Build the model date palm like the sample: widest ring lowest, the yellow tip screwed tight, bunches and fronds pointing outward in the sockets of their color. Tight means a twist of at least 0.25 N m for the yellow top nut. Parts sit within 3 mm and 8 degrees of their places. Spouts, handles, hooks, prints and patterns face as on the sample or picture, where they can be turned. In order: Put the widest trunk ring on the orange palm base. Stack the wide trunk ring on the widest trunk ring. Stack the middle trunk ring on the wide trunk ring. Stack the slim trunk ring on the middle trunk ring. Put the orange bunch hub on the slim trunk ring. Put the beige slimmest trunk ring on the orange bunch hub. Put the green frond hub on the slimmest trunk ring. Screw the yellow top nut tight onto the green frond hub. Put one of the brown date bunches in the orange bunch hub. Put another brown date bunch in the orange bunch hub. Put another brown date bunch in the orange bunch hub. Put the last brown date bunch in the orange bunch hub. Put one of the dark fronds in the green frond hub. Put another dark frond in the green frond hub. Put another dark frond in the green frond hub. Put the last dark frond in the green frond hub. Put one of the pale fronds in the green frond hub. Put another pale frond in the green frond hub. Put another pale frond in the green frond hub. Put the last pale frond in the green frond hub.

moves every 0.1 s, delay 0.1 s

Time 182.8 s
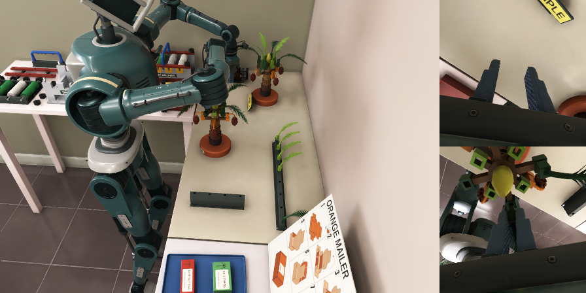C542 R485684519482597484567500426010e492622453 L508705603500600500539500408035e444637637

R500505500
R500505500
R500506500
R500506500
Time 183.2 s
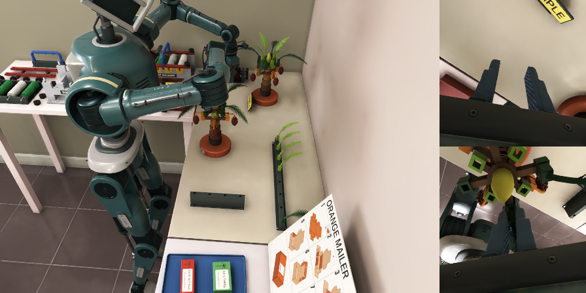C542 R485686519482597484567500426010e493623453 L508705603500600500539500408035e444637637

R500506500
R500507500
R500507500
R500507500
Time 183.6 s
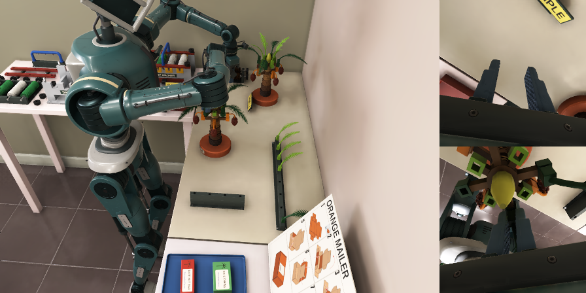C542 R485688519482597484567500426010e493624453 L508705603500600500539500408035e444637637

hold
hold
R500504500
R500501500500499500510
R500501500500499500509
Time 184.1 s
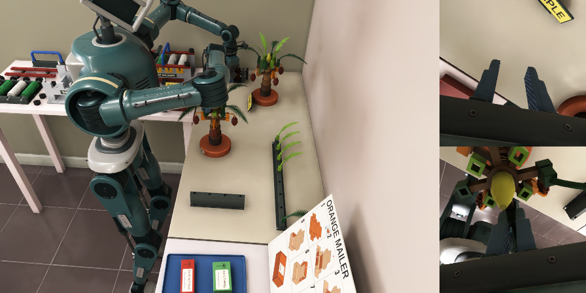C542 R485688519482597483568500426011e493624453 L508705603500600500539500408035e444637637

R500501500500500500500
hold
R500498500
R502492501
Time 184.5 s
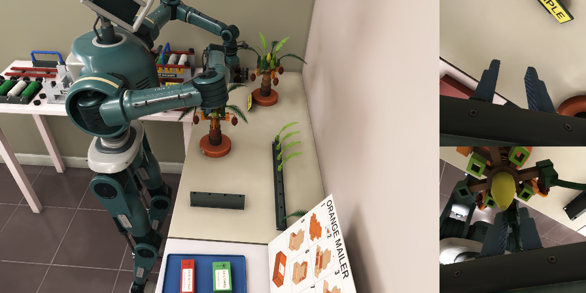C542 R485688519482597483568500426019e493624453 L508705603500600500539500408035e444637637

R503485502
R503484502
R503484500500500500507
R507480490500499500500
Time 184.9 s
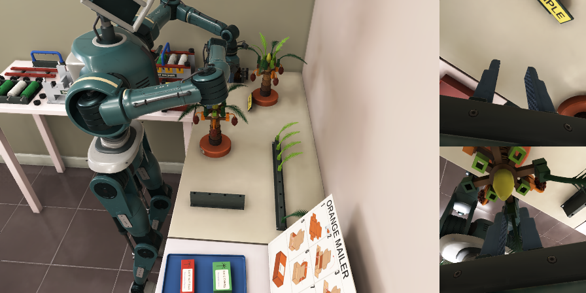C542 R486682519482597483568500426019e492621454 L508705603500600500539500408035e444637637

R511476478500497500500
R512480466500491500500
R512488460500487500500
R509494467500487500500
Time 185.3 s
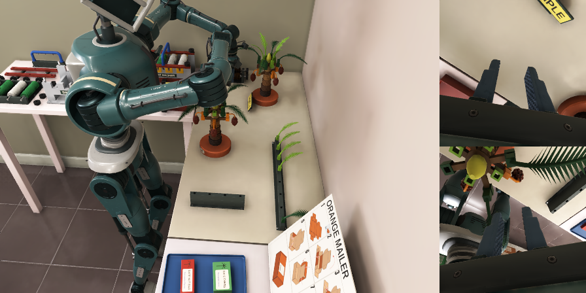C542 R491674506485597482576500435026e491617442 L508705603500600500539500408035e444637637

R507498476500490500500
R507500478500489500500
R509502473500486500500
R516506463500479500500
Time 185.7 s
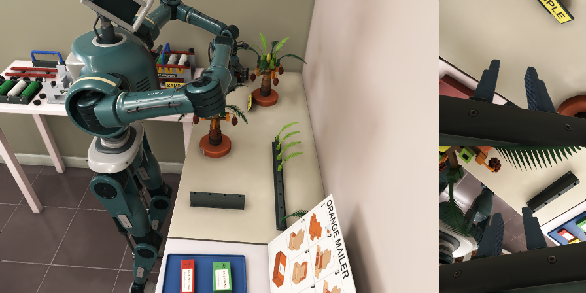C542 R494673496488597480586500450026e490618432 L508705603500600500539500408035e444637637

R522511454501473500500
R527517452501468500500
R530521454501465499500e487511463
R531524457501463500500
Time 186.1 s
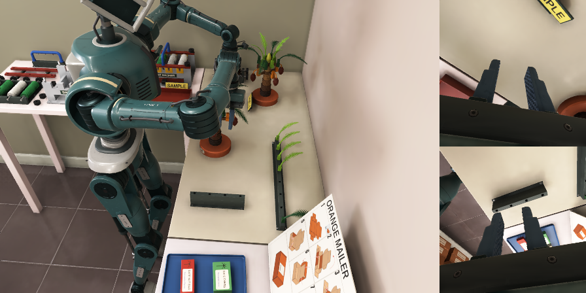C542 R505680476498598479600500492026e485623416 L508705603500600500539500408035e444637637

R533525459501462500500
R534528462501461500500
R534530463501461500500
R534531464500461501500
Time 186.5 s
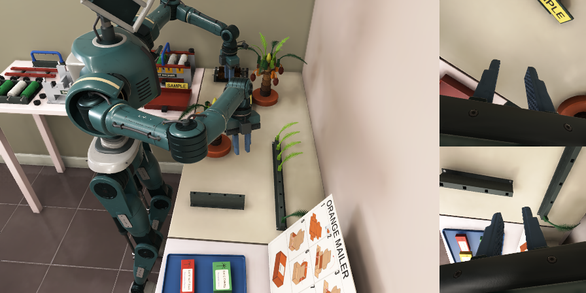C542 R520692459509598483588500547026e479630403 L508705603500600500539500408035e444637637

R534531465500462501500
R534531466501463501500
R534531466501465501500
R533531466500467500500
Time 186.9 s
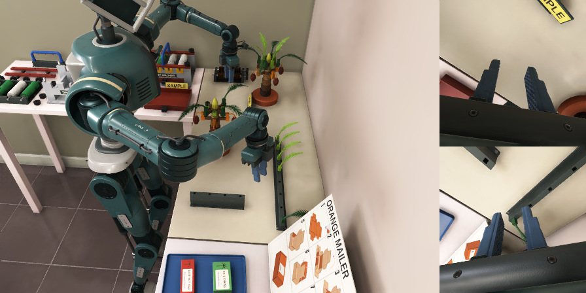C542 R535705444515598491551500586026e475637397 L508705603500600500539500408035e444637637

R532531467500470500500
R530532469500475501500
R527531472500479501500
R519525481500485500500
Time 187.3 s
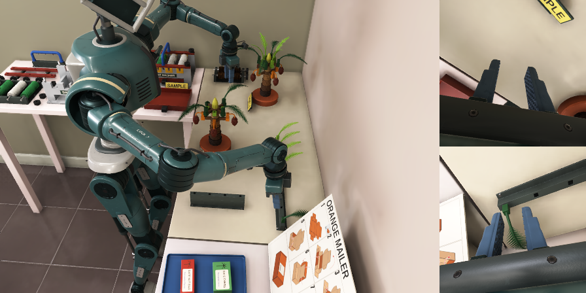C542 R548719431516599497515501599026e475644398 L508705603500600500539500408035e444637637

R511517490500491500500
R505509497
hold
R501500500500500499500
